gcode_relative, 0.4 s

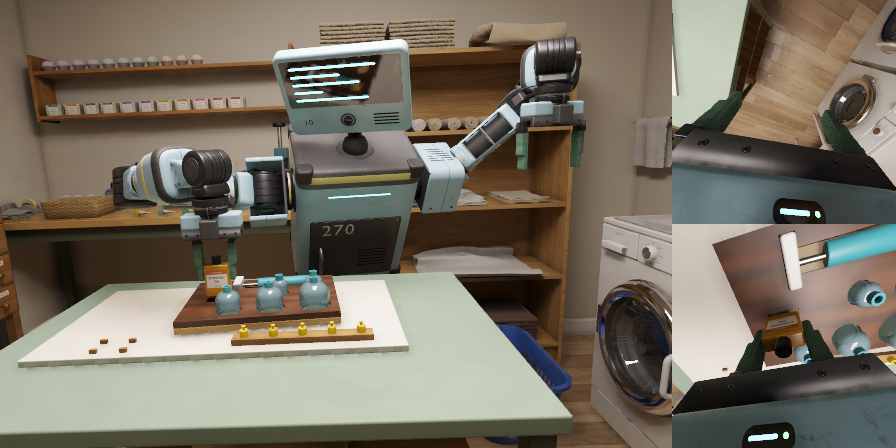R 448 -358 95, 0 0 -100, 9 100 0, 50. L 493 331 281, 0 0 -100, 0 100 0, 110. Base. Camera 1310 -259 344, -97 16 -19, 17 98 -4

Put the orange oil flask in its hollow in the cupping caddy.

T1 G91 G1 X1.1 Y0.1 Z-9.8 A0.2 B0.5 C0.0 S43.7
